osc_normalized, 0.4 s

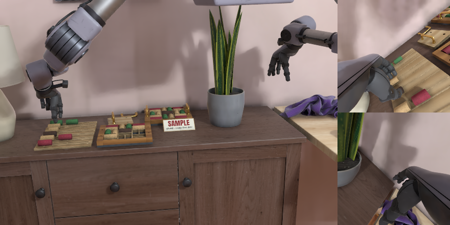R 301 -328 185, 0 1 -100, 100 0 0, 96, tips 15 -12 123, 26 105 124, 5 106 125, -16 106 122, -40 102 103. L 406 544 85, 3 -1 -100, -98 19 -3, 36, tips 15 -21 124, 23 -73 125, 5 -72 125, -11 -40 66, -27 -37 59. Base. Camera -1003 505 499, 92 -26 -29, -28 -96 -3

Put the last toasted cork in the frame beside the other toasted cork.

[0.000, 0.000, 0.000, 0.000, 0.000, 0.000, -1.00, 0.000, 0.000, 0.000, 0.000, 0.000, 0.000, 0.000, 0.000, 0.000, 0.000, 0.000, 0.000, 0.000, 0.000, 0.000, 0.025, 0.155, -0.196, 0.015, 0.029, -0.001, 0.24, 0.000, 0.000, 0.000, 0.000, 0.000, 0.000, 0.000, 0.000, 0.000, 0.000, 0.000, 0.000, 0.000, 0.000, 0.000, 0.000, 0.000, 0.000]
